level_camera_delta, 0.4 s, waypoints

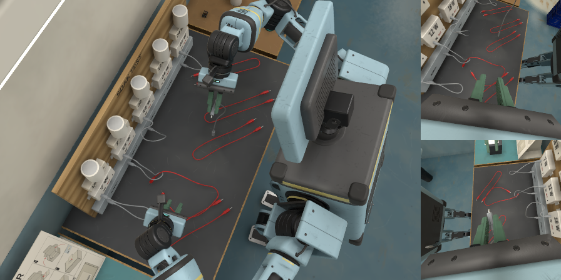R 22 1058 519, -12 84 -53, -98 0 22, 11. L -96 1154 234, 18 77 61, 95 2 -30, 24. Base. Camera 1446, 1 93 36, 100 -1 0

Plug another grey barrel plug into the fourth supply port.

R479495515499551501489 L500500500
